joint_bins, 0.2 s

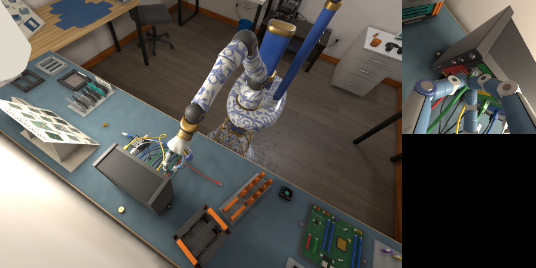R joints 31 30 19 92 -3 14 59, 706 -167 237, 71 -8 -70, 15 -95 26, 6, tips 0 -12 146, 5 3 143, -12 10 147. Torso joints 514. Base. Camera 910 26 953, -49 -18 -85, -44 89 7

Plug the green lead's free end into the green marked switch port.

127 129 127 126 128 129 128 0 128 128 128 128 128 128 128 128 128 128 128 128 128
